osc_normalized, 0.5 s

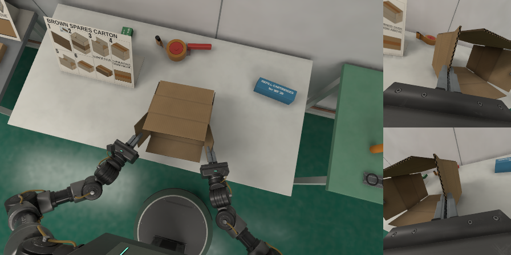R 499 -89 199, 88 39 -26, 37 -92 -14, 3. L 486 225 197, 91 -32 -26, -29 -95 14, 3. Base. Camera 345 -49 1271, 21 5 -98, 24 -97 0

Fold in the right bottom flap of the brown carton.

[0.094, -0.019, 0.220, 0.081, 0.345, 0.124, 1.00, 0.131, 0.070, 0.218, -0.091, 0.336, -0.189, 0.98, 0.000, 0.000, 0.000]
